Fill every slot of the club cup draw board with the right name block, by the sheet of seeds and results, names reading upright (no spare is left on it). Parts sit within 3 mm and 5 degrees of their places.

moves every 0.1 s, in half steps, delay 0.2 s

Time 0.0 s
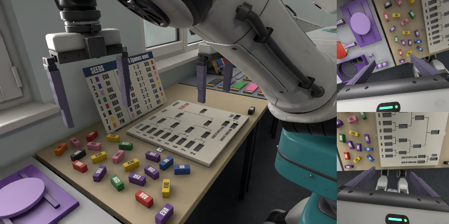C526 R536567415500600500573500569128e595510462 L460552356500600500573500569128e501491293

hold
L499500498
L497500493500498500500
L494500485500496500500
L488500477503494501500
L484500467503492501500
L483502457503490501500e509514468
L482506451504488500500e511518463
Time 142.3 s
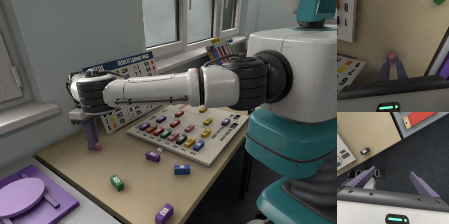C526 R646582496500600500595500530128e706534455 L422620426500600500478500402020e460542362

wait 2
L500466500
L504434500
L528428506500494500500
L558442511500486500500e496474480
L587462518500480500500e498482479
L611482522499476498500e497492488
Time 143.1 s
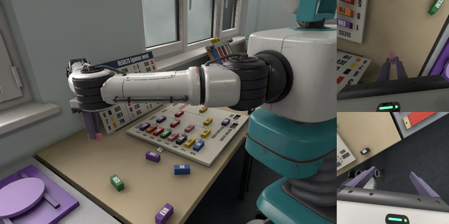C526 R646581496500600500595500530128e706534455 L426608427500600500482500402020e459538359

L620492524499474498500e500498500
L622494523499472498500e501496508
L622494523499472498500e501498519
L622496523499472498500e502496527
L620496524499472498500
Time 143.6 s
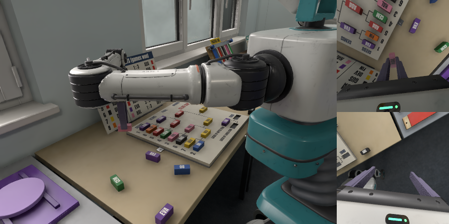C526 R646581496500600500595500530128e706534455 L457603433499600500505500400020e459535357

L620496524499472498500
L622498523501472497500
L620500524501472497500
L620500524499472498500e518498570
L620502524499472498500e526496578
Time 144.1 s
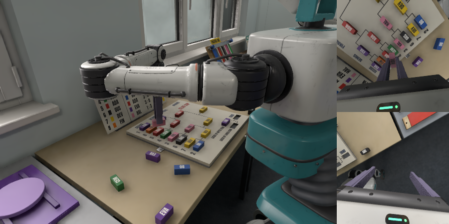C526 R646582496500600500595500530128e706534455 L490602439499600500531500405020e460535368

L620502524500472500500e532496582
L620504524500472500500e543500588
L620504524501472497500e551502587
L619506522501472497500e559504586
L620506524502472499500e570502586
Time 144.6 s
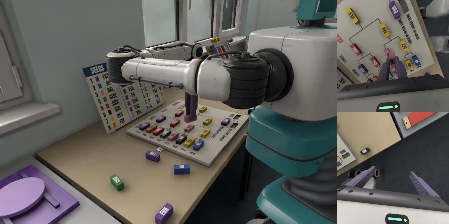C526 R646582496500600500595500530128e706533455 L523603446499600499555500416020e469534391

L620508524502472499500e574502580
L620508524499472498500e580504573
L615508522499474498500
L594508518502478499500
L566506514502484499500
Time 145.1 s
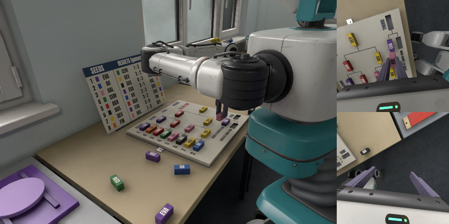C526 R646581496500600500595500530128e706534455 L556605453500600499575500434020e489535414

L536510509
L512516504
L501512502
hold
hold
